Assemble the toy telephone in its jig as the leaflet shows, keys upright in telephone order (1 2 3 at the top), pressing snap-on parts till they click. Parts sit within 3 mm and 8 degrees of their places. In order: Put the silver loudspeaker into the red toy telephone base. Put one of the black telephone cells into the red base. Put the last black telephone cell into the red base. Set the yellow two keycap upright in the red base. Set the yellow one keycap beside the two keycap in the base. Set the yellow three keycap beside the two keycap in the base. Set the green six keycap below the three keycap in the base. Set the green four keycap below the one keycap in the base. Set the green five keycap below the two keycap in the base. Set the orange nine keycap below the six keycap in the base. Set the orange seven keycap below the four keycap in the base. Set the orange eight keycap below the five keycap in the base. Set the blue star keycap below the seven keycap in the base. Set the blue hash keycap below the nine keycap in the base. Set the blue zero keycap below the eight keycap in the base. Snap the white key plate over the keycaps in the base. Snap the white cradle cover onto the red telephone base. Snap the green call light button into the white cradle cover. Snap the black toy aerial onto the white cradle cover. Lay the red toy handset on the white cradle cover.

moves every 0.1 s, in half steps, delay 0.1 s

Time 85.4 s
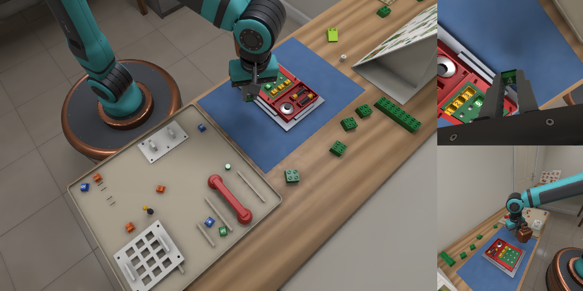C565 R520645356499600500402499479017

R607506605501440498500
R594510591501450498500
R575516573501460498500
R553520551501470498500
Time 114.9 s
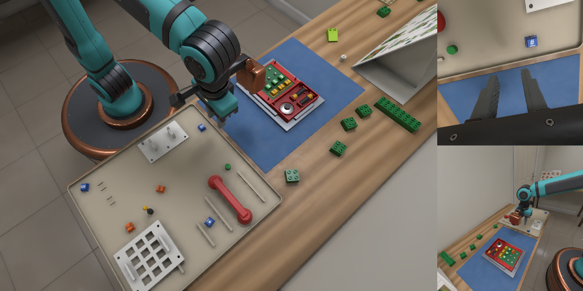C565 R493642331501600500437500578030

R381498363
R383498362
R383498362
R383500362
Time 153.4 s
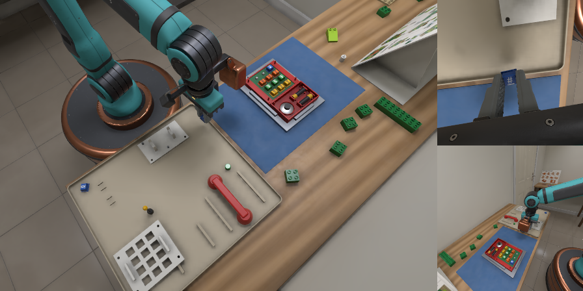C565 R488649343500600500426500567017

R594484593502396499500
R594494594502394499500
R594498595502394499500
R595498596502394500500
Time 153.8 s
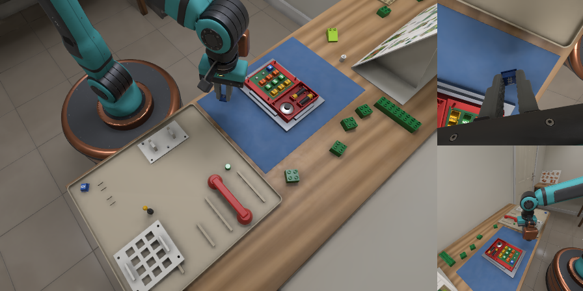C565 R502645356500600499402500519017

R596502596502396500500
R591506591502406500500
R581512582502418500500
R561518563501438498500
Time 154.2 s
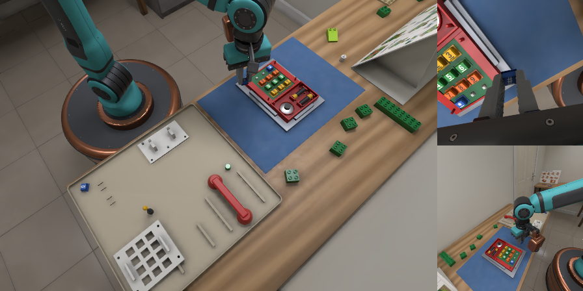C565 R517645371500600500407500464017

R542520545501456498500
R523516524501474498500
hold
R502502504
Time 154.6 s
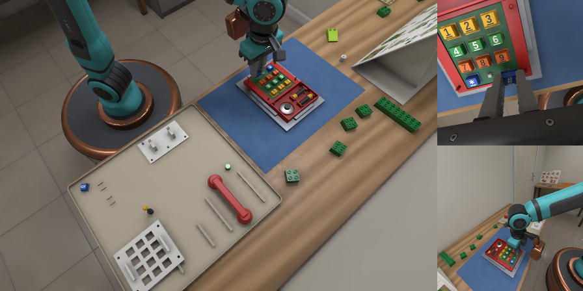C565 R525648379500600500421500439017

hold
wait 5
R496504499
R497512500
R497518500
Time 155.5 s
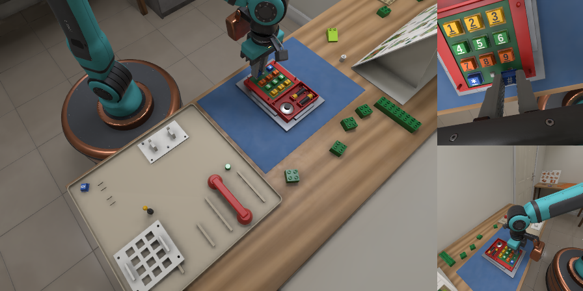C565 R526649380500600500422500437017

R497520500
R497516500
R498514499
R498510499
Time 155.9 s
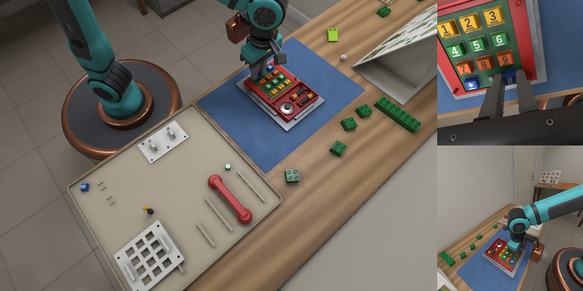C565 R526652380500600500422500437017

R498508499
hold
hold
hold
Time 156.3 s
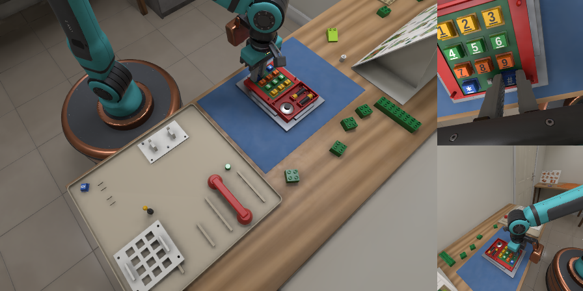C565 R526654380500600500422500437017

R497498500500500500510
R497498500500500500505
hold
hold
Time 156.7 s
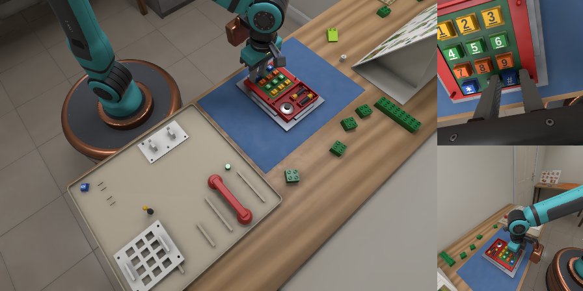C565 R526654380500600500422500437022

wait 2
R499478502
R493460497500504500500
R463450475500526500500
R428456449500552500500
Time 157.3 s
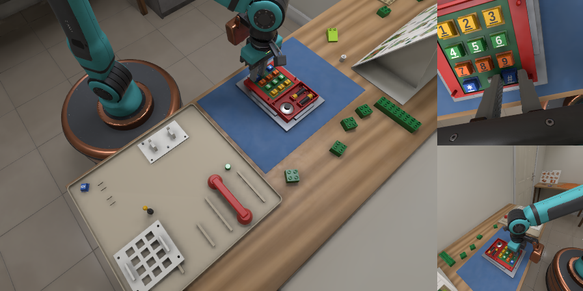C565 R526652380500600500422500437022

R394470424500578500500
R376482412500596500505
R370490407498604499500
R372496408498608499500
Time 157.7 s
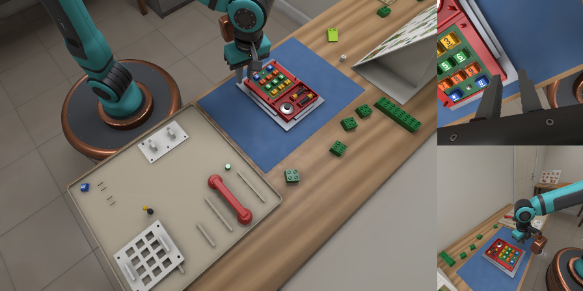C565 R513647370500600501406500466027

R373498411498610500500
R377498413500610500500
R380498417500610502500
R383498418499610502500
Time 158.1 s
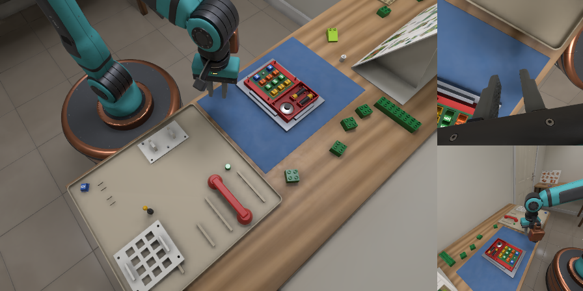C565 R494646356501600500403501524027

R386498417499610503500
R386498419498610501500
R387500419498610501500
R387498422499610501500
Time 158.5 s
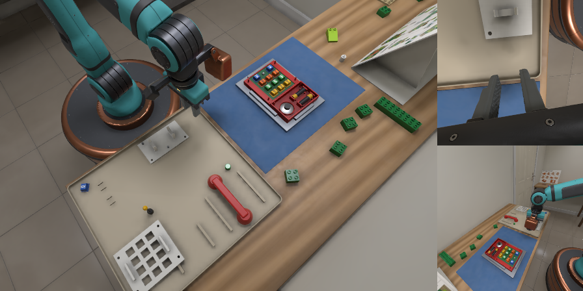C565 R476646344500600501433500574027

R389498421499610502500
R387498420497610501500
R386500420498610501500
R384498420498610502500
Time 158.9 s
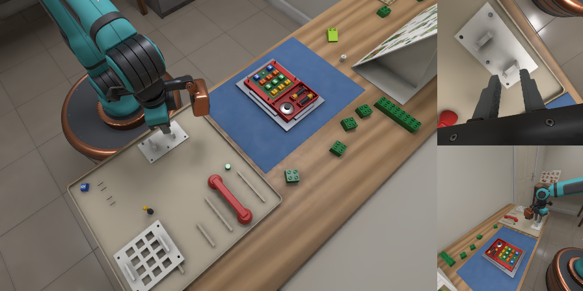C565 R459646331501600501485499599027

R384498418498610502500
R382498417498610502500
R379498414499610502500
R378498412499610503500
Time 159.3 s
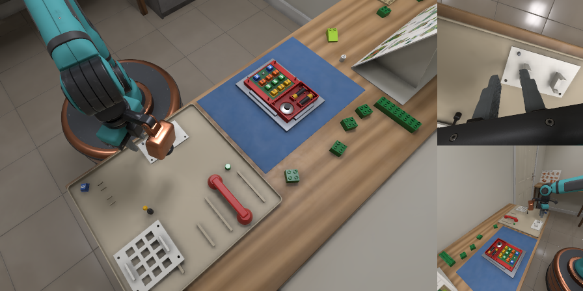C565 R441646319501600500543499590027

R374500409499608503500
R374502410500606503500
R380508416497594503500
R394512424498582503500
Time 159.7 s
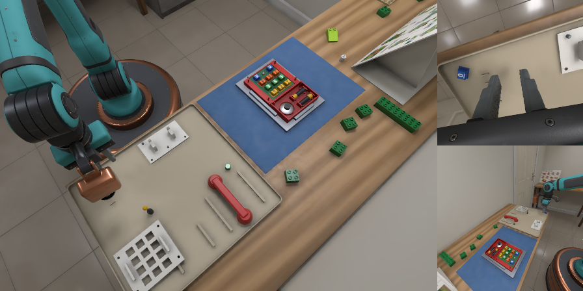C565 R423647305501600501586499551027

R419522445498562504500
R445526462499544502500
R470520479500526502500
hold
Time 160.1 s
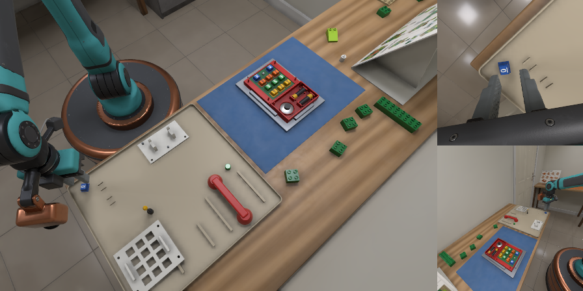C565 R409650295500600501599500515027

hold
hold
R500498502
hold
hold
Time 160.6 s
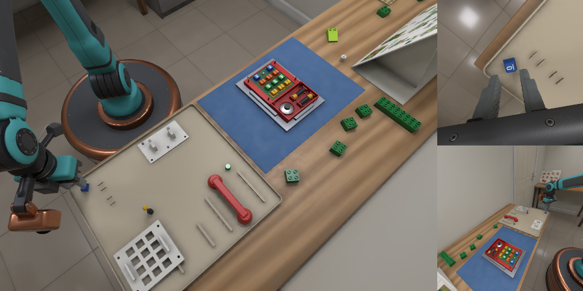C565 R407651293500600501600500509027

hold
R502498504
hold
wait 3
R500512502498502500500
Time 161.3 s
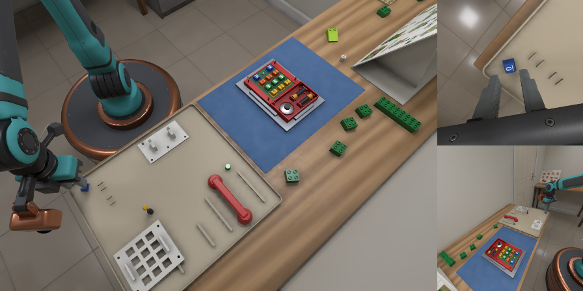C565 R407651294500600500600500510027

R500528502
R500538502
R498538502
R498528502
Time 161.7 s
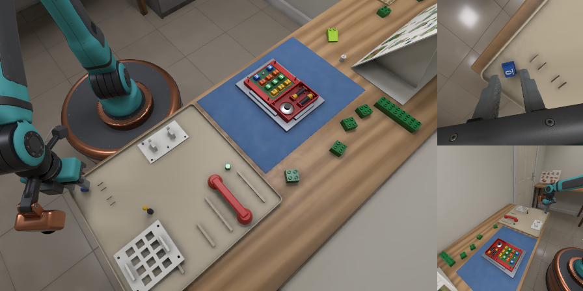C565 R407656294500600500600500509027

R498520502
R500512504
hold
hold
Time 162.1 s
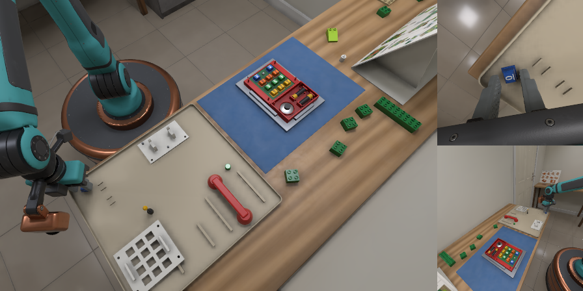C565 R407659294500600500600500509027

R500498502
hold
hold
R500498502500500500473
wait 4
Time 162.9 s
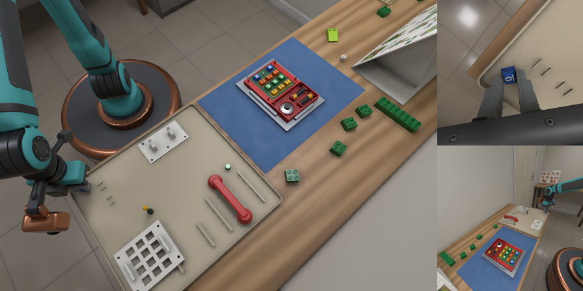C565 R407659294500600500600500509014

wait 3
R500486502
R500468502
R511444511500494500500
R530422525500480500500
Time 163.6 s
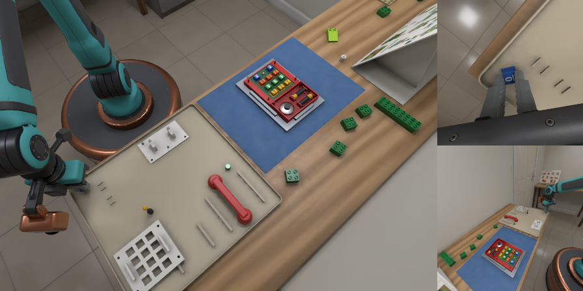C565 R407657293500600500600500509014

R562418548500464500500
R594432571500452500500
R621458591500444500500
R634478602500438498500
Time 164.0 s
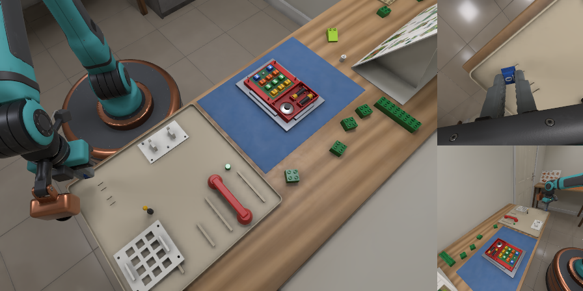C565 R417646300499600499596501527014

R640490608501432498500
R643496609503430497500
R644498609503428499500
R644498608501426498500
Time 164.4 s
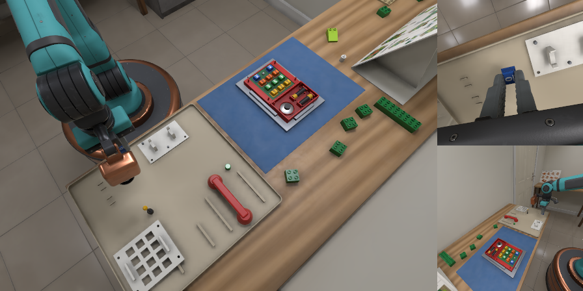C565 R438644316499600499581501559014

R643498609501424498500
R644498610503424497500
R645500608503422497500
R646500609503422498500
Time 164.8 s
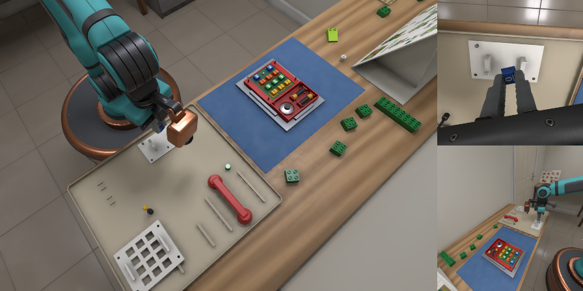C565 R460644333499600499552501586014

R646500608501422497500
R645500608501424497500
R645500608501424498500
R643500609504426499500
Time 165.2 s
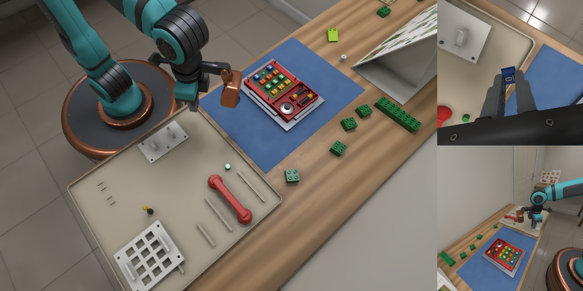C565 R483644349499600499513501599014

R645498609502426500500
R643500610502428500500
R644500609502430498500
R642502606502434498500
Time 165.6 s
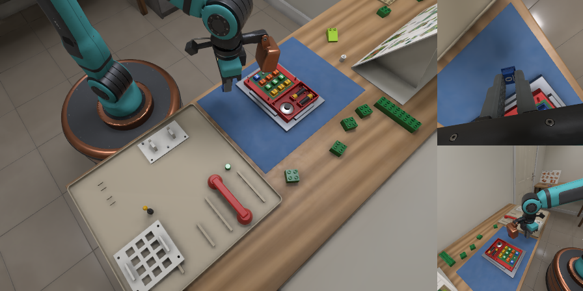C565 R505644365499600499474501596014

R632504598503442499500
R617510587503450499500
R593516569503462499500
R566522550501472498500
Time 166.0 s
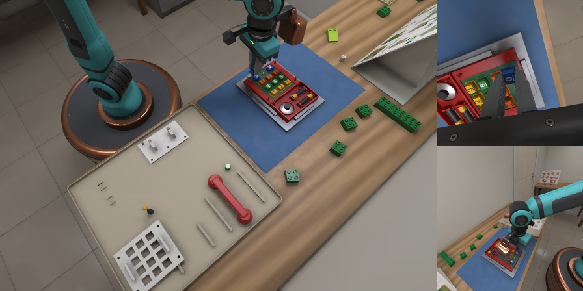C565 R525645380499600499445500584014

R540522530501482498500
hold
hold
hold
